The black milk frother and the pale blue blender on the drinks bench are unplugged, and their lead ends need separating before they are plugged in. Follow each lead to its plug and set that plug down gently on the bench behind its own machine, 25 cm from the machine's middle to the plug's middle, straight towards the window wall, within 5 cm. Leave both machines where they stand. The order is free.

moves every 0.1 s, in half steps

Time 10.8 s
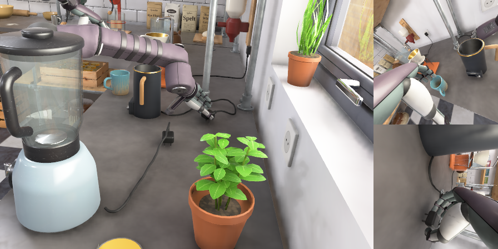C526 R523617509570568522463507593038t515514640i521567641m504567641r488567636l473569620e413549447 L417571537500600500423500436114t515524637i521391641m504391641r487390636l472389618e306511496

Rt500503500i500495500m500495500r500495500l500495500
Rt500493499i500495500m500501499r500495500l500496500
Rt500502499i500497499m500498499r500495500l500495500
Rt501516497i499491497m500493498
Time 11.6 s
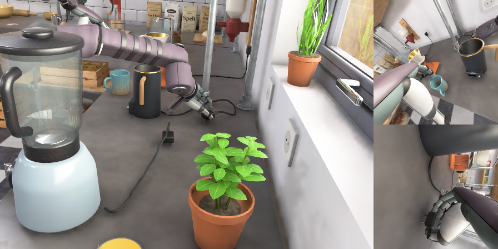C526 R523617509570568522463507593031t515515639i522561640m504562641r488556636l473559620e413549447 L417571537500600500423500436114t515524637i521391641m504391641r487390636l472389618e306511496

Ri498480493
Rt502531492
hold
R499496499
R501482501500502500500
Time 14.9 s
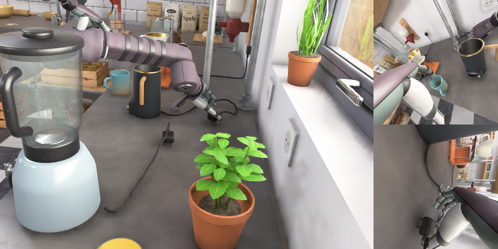C526 R529617512571568518468507595076t515497639i521587641m504587640r488588636l473590621e415554453 L417571537500600500423500436114t515524637i521391641m504391641r487390636l472389618e306511496

Ri500513500m500513500l500512500
hold
Rl500502500
hold
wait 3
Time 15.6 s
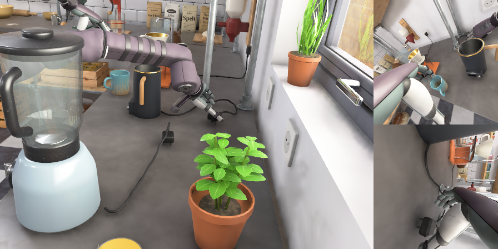C526 R529617512571568518468507595100t515485639i521599641m504599640r488600636l472603621e415554453 L417571537500600500423500436114t515524637i521391641m504391641r487390636l472389618e306511496

R497480489501504501500t500514500i500488500m500488500r500489500l500488500
R494462478500508503500
R489444459499520507500t500513500i500488500m500488500r500489500l500490499
R479442450497530511500i500490500m500490500r500489500l500491500
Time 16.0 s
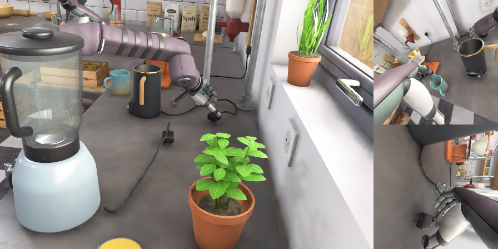C526 R528612508571569515473507596074t515499639i521587641m504587640r488589636l473590621e413550451 L417571537500600500423500436114t515524637i521391641m504391641r487390636l472389618e306511496

R473448444498538514500t500504500i500495500m500495500r500495500l500495500
R470458444500540517500t500503500i500495500m500495500r500495500l500495500
R467468447502542518500t500503500
R468472450502542521500i500497500m500499500
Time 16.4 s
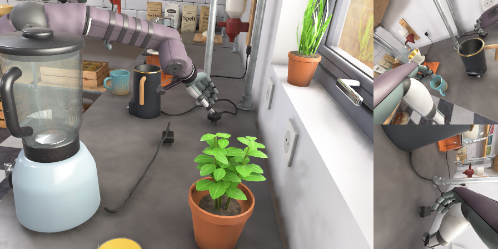C526 R523604497564576497498505600061t515504639i521580641m504580640r488581636l473583621e406538450 L417571537500600500423500436114t515524637i521391641m504391641r487390636l472389618e306511496

R466476451503542523500t500512500i500492499m500496499
R465478453506540522500t500503500i500498500m500498500
R463482454508538524500t500498500i500502500m500501500
R465484456511538524500
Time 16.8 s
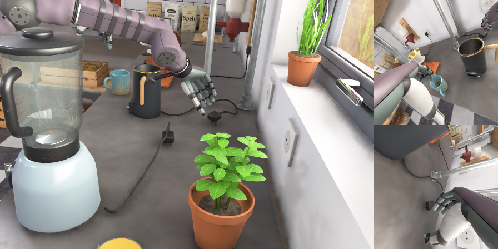C526 R517602488551585487521502598057t515507640i521578640m504579640r488581636l473583621e400531451 L417571537500600500423500436114t515524637i521391641m504391641r487390636l472389618e306511496

R465484458513536527500m500501500
R465486461516536526500i500501500
R466486463518534525500
R467488466520532525500
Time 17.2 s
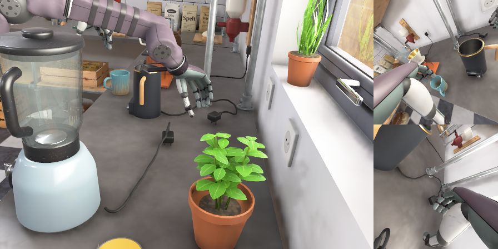C526 R510600481535593486541498591060t515505640i521579640m504579640r488581636l473583621e396527450 L417571537500600500423500436114t515524637i521391641m504391641r487390636l472389618e306511496

R468488467520532525500
R468490467523532525500
R471490470523532525500
R472490471525532523500
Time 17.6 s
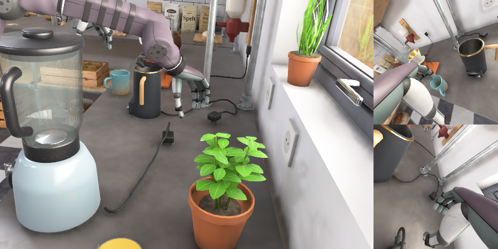C526 R505599476518598495559493581060t515505640i521579640m504579640r488581636l473583621e394524447 L417571537500600500423500436114t515524637i521391641m504391641r487390636l472389618e306511496

R472492474526530522500
R472494474527530520500
R474494475527532520500e490492485
R475496477527532520500e491492486
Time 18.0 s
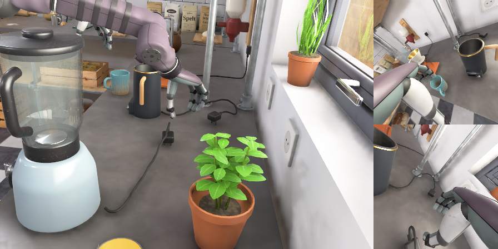C526 R500599472506599508574490567060t515505640i521579640m504579640r488581636l473583621e392523443 L417571537500600500423500436114t515524637i521391641m504391641r487390636l472389618e306511496

R477496478527532518500
R480496478529532516500
R480498478527534515500
R480500478527534515500
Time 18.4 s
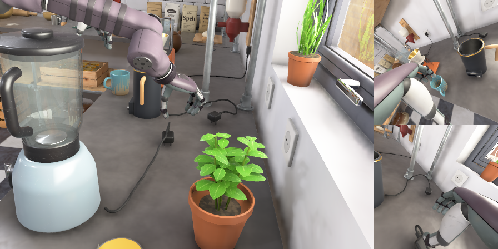C526 R496598469499597525586488549060t515505640i521579640m504579640r488581636l473583621e390521440 L417571537500600500423500436114t515524637i521391641m504391641r487390636l472389618e306511496

R481500479529534513500
R481502479527534512500
R483502481529536511500
R481506482527536509500
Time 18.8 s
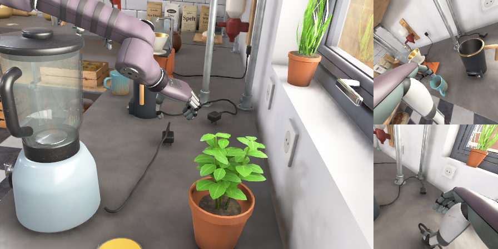C526 R494599467499591541595488528060t515505640i521579640m504579640r488581636l473583621e387518436 L417571537500600500423500436114t515524637i521391641m504391641r487390636l472389618e306511496

R481506479527538509500
R484510479526538508500
R485510481523534505500
R487512485518530504500
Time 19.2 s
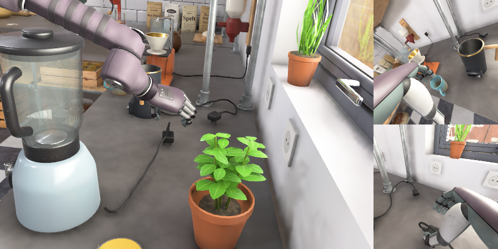C526 R492601464506584554599490505060t515505640i521579640m504579640r488581636l473583621e383516432 L417571537500600500423500436114t515524637i521391641m504391641r487390636l472389618e306511497

R488514489514524502500
R490516490511518503500
R493512493
hold
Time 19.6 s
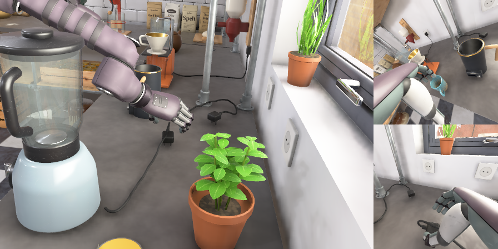C526 R491603462510581558599491494060t515505640i521579640m504579640r488581636l473583621e381516430 L417571537500600500423500436114t515524637i521391641m504391641r487390636l472389618e306511496

R497498500500502500500
hold
hold
hold
R497514503500498500500
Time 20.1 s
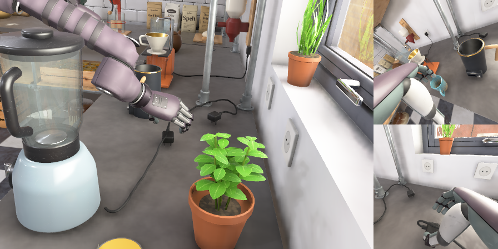C526 R491603462511581558599492493060t515505640i521579640m504579640r488581636l473583621e381516430 L417571537500600500423500436114t515524637i521391641m504391641r487390636l472389618e306511496

R497530503501496501500
R497548500503496503500
R499552499
R499548499503498500500
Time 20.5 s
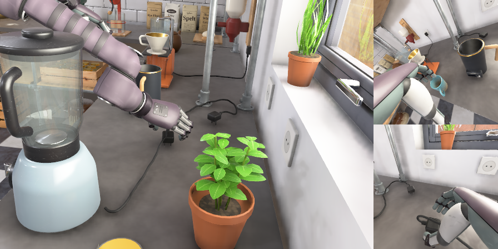C526 R491609462509581558600493495060t515505640i521579640m504579640r488581636l473583621e385518430 L417571537500600500423500436114t515524637i521391641m504391641r487390636l472389618e306511496

R497536500
R497522500
hold
R497500500
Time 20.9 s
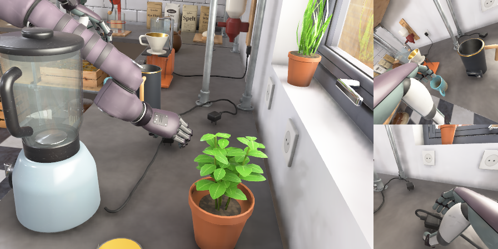C526 R491615462508580559600493496060t515505639i521579640m504579640r488581636l473583621e388521430 L417571537500600500423500436114t515524637i521391641m504391641r487390636l472389618e306511496

hold
hold
Rt500511500i500488500m500488500r500488500l500488500
hold
Ri500488500m500488500r500487500l500488500
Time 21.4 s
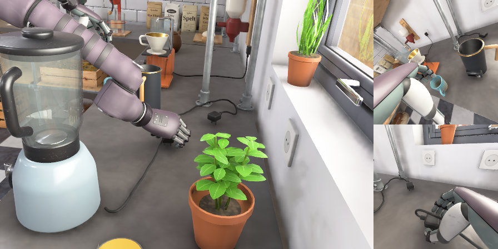C526 R491615462509580559600493496039t516514640i521568640m504568640r488570636l473572621e388521430 L417571537500600500423500436114t515524637i521391641m504391641r487390636l472389618e306511497

Rt500504500i500490500m500490500r500489500l500489500
Rt499503500i500495500m500495500r500494500l500495500
Rt499493500i500500499m501500500r500495499l500495500
Rt500507499i500496498m500499499
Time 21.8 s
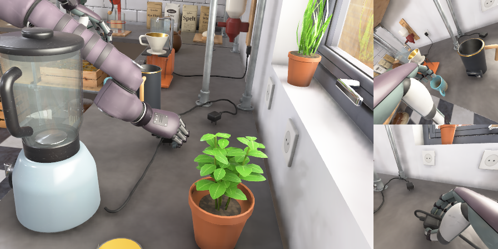C526 R491615462509580559600493496037t515512640i521563640m504564641r488561636l473564621e388521430 L417571537500600500423500436114t515524637i521391641m504391641r487390636l472389618e306511496

Rt501520496i499489496m500495498
Rt502532492i499482494m500489496r500496500l500497500
Rt502529493i499482494l500497500
Rt502530492i499479493m501487496r500494500l500495500
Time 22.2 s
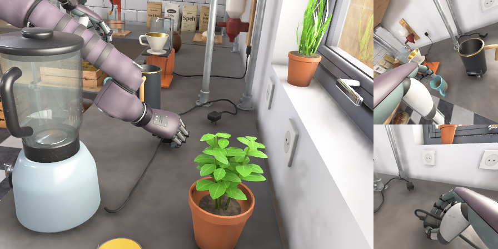C526 R491615462508580559600493496031t515517639i521562640m504562640r487559636l473561621e388521430 L417571537500600500423500436114t515524637i521391641m504391641r487390636l472389618e306511496

Rl500496500
Ri498480493m500488496
hold
hold
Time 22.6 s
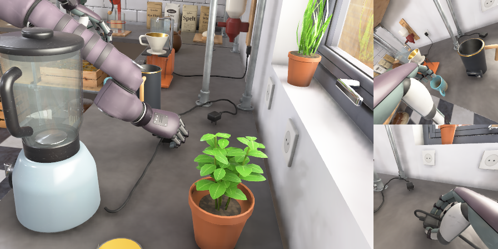C526 R491615462509580559600493496030t515516640i521561640m504561641r487556637l473557621e388521430 L417571537500600500423500436114t515524637i521391641m504391641r487390636l472389618e306511496

hold
R497484494500504500500
R498470487500510500500
R498460473500522497500
R498460462501532496500
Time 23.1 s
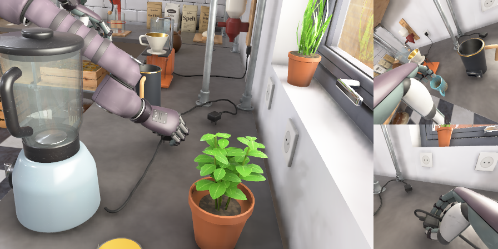C526 R491612461512580559599492490030t515516640i521561641m504561641r487556637l473557621e385519429 L417571537500600500423500436114t515524637i521391641m504391641r487390636l472389618e306511496

R494470451501538496500
R496474446501542496500
R496482446501544496500
R496486446501546496500t501530492
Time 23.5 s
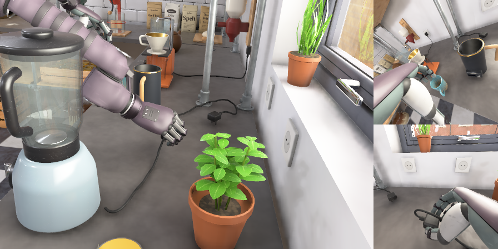C526 R492607452528579555594490467030t516516640i521561641m504561641r487556637l473557621e379515427 L417571537500600500423500436114t515524637i521391641m504391641r487390636l472389618e306511496

R496490446500546497500e478486509
R497490448498546496500e483488517
R496490449498544496500
R496492449498546496500
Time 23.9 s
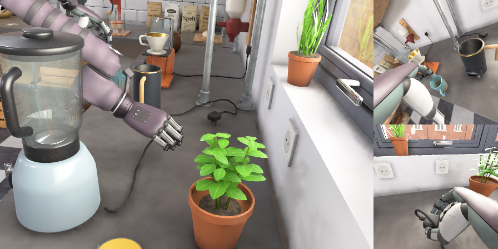C526 R493606442543578545581488443030t516516640i521561641m504561641r487556637l473557621e375513428 L417571537500600500423500436114t515524637i521391641m504391641r487390636l472389618e306511496

R496494449497546497500
R494496451499546499500t500529492i499481493m501489496
R494496451499544499500
R496496449499544499500t502532491i499479493m500487496r501495499l500497500
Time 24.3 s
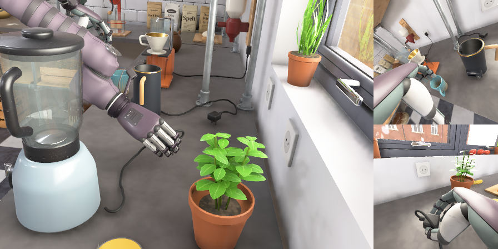C526 R493605432555578531562487423030t515516640i521560641m504561641r487556637l473557621e374512429 L417571537500600500423500436114t515524637i521391641m504391641r487390636l472389618e306511496

R497496451497546497500
R497496453497546497500
R497498453497546497500t502531492i497481493m501487495r500495499l500498500
R497496453497546497500t501528494i498482494m501488496
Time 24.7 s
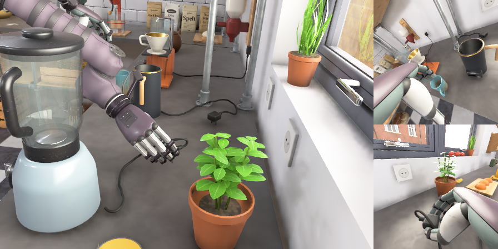C526 R493605423562577514539485409030t516515640i522560641m504560641r487554637l473553621e376513432 L417571537500600500423500436114t515524637i521391641m504391641r487390636l472389618e306511496

R497498451497546500500t501526494i498484494m500489496
R499498452497544500500t500524496i499485495r501496499l500499500
R499498452497544500500t500520497i499486496m500490497
R499498452497544497500t499518497i499488496m501491497
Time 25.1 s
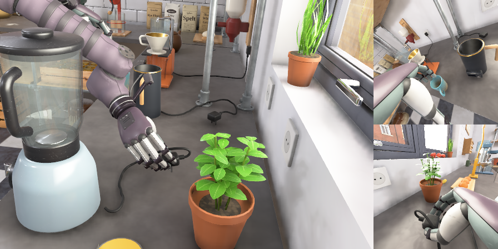C526 R494605413564577495513483402031t517513640i522559642m503559642r487551637l473552621e381515436 L417571537500600500423500436114t515524637i521391641m504391641r487390636l472389618e306511496

R499500452496546499500t499517497m501492497
R499500452497546500500t499515498i499491497m500493497
R500500453497546500500t499514498
R500500453497546500500
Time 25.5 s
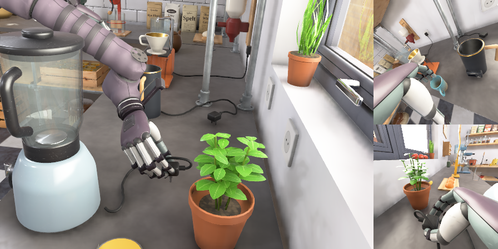C526 R494606404560576477486482403031t516512640i522558642m504558642r487551637l473552621e388519440 L417571537500600500423500436114t515524637i521391641m504391641r487390636l472389618e306511496

R502502452497546500500
R502504452499546501500t499515498
R503506450499544501500t499516498
R501506449499544501500i499491497
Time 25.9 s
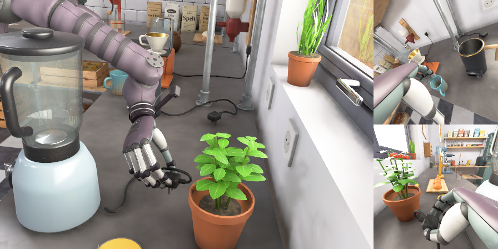C526 R494607395551576460460480411031t516512640i522558642m504558642r487550637l473552621e397527444 L417571537500600500423500436114t515524637i521391641m504391641r487390636l472389618e306511496

R503508450499544501500
R504512452499542501500
R503516456499538501500
R505518460499534501500
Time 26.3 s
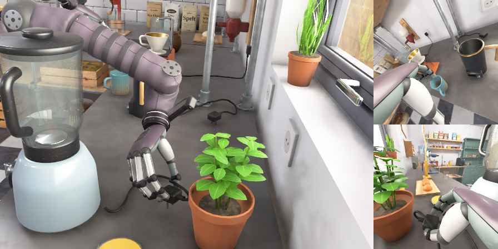C526 R495609386538577448439479424031t516512640i522558642m504558642r487550637l473552621e406537444 L417571537500600500423500436114t515524637i521391641m504391641r487390636l472389618e306511496

R503520467500528500500
R505524472500522500500
R504522482
R503518489500506500500
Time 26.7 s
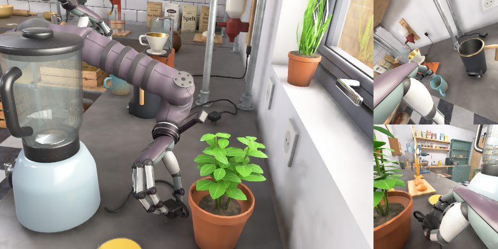C526 R495613380530577443428479434031t516512640i522558642m504558642r487550637l473552621e412547442 L417571537500600500423500436114t515524637i521391641m504391641r487390636l472389618e306511496

R500510494
hold
hold
hold
Rm500494498
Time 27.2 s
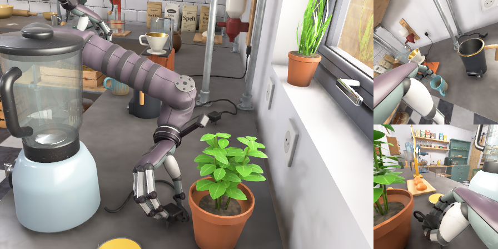C526 R496615379529577443428479434031t516512640i522558642m504558642r487550637l473552621e413548441 L417571537500600500423500436114t515524637i521391641m504391641r487390636l472389618e306511496

Rt499507499i499501499m500503499r500508501l499510502
Rt499492500i500519500m500518500r497527501l499525503
Rt499481500i501531499m501524499r498533501l500536500
Rt499479500i500528499m500527499r501529499l501529498
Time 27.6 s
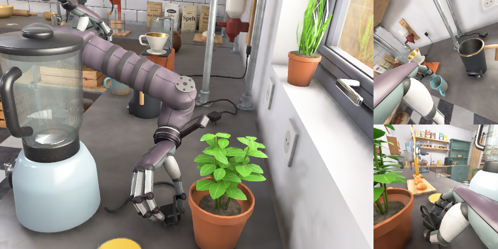C526 R496615379529577443428479434056t515505640i522576642m504575642r485575638l472577624e413548441 L417571537500600500423500436114t515524637i521391641m504391641r487390636l472389618e306511496

Rm500517499r503517498l501517497
Rt500496499r502509498l500507499
hold
hold
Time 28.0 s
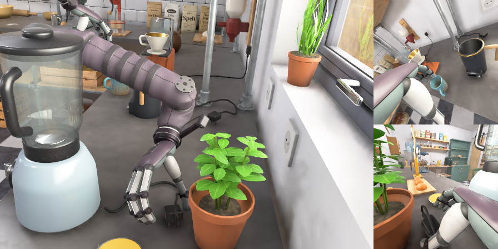C526 R496615379529577443428479434085t515492639i521592641m504591641r488592636l472594621e413548441 L417571537500600500423500436114t515524637i521391641m504391641r487390636l472389618e306511496

hold
R497488503
R497478506
R497464509
R496454513e496488510
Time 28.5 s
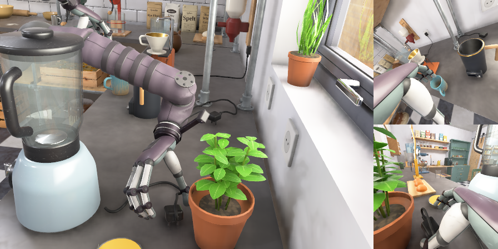C526 R496611380529577443428479434085t515492639i521592641m504591641r488592636l472594621e413547441 L417571537500600500423500436114t515524637i521391641m504391641r487390636l472389618e306511496

R496442518
R494432527
R491418533
R488410541
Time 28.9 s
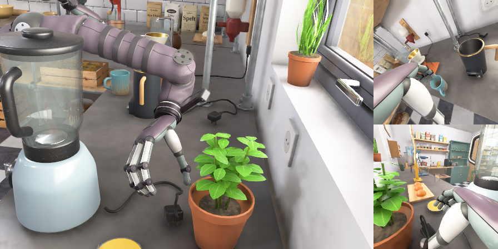C526 R495600385529577443428479434085t515492639i521592641m504591641r488592636l472594621e410543443 L417571537500600500423500436114t515524637i521391641m504391641r487390636l472389618e306511497

R484404551
R482406557
R480412559
R480426553
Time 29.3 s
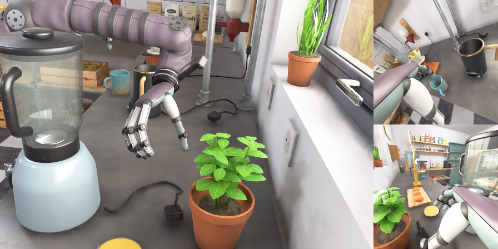C526 R493584395530577443428479434085t515492639i521592641m504591641r488592636l472594621e405536446 L417571537500600500423500436114t515524637i521391641m504391641r487390636l472389618e306511497

R483442544
R485458533
R489474520
hold
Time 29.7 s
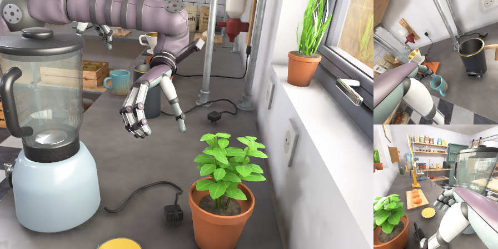C526 R491578400529577443428479434085t515492639i521592641m504591641r488592636l472594621e402533448 L417571537500600500423500436114t515524637i521391641m504391641r487390636l472389618e306511496

hold
hold
hold
hold
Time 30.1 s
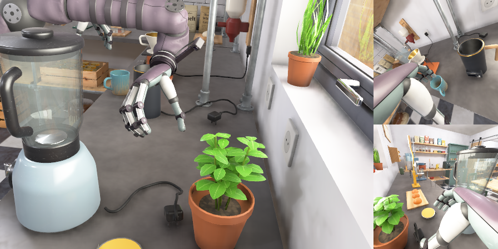C526 R491577400529577443428479434085t515492639i521592641m504591641r488592636l472594621e402533448 L417571537500600500423500436114t515524637i521391641m504391641r487390636l472389618e306511496

hold
hold
hold
hold
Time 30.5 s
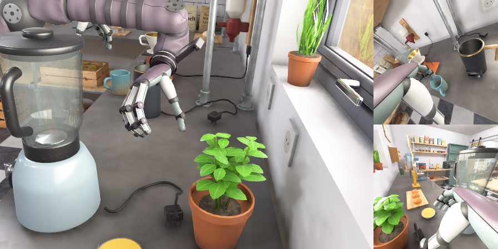C526 R491578400529577443428479434085t515492639i521592641m504591641r488592636l472594621e402533448 L417571537500600500423500436114t515524637i521391641m504391641r487390636l472389618e306511496

done
